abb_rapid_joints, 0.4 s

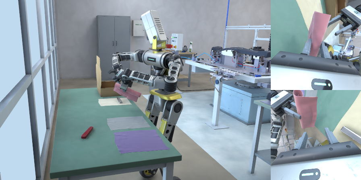R joints 74 72 -93 136 -81 29 -148, 321 -77 158, 14 82 -56, 35 -57 -74, 60. L joints 62 44 -64 104 115 -75 2, 372 53 162, -31 -69 -65, -64 -36 68, 29. Torso joints 454. Base. Camera 1180 1539 580, -50 -83 -25, -86 51 2
T_ROB_R: MoveAbsJ [74.0,71.5,-93.0,135.9,-80.9,28.7,-147.7], vmax, fine, tool0;
T_ROB_R: g_MoveTo 59.7;
T_ROB_L: MoveAbsJ [61.6,43.9,-64.4,103.9,114.7,-74.8,1.5], vmax, fine, tool0;
T_ROB_L: g_MoveTo 29.3;
Set_torso [454.2];
Set_base [0.0,0.0,0.0];

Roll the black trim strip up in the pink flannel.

T_ROB_R: MoveAbsJ [66.7,72.2,-89.9,135.2,-66.1,20.3,-158.1], vmax, fine, tool0;
T_ROB_L: MoveAbsJ [56.4,44.9,-60.7,100.7,124.7,-73.1,1.6], vmax, fine, tool0;
T_ROB_L: g_MoveTo 22.7;
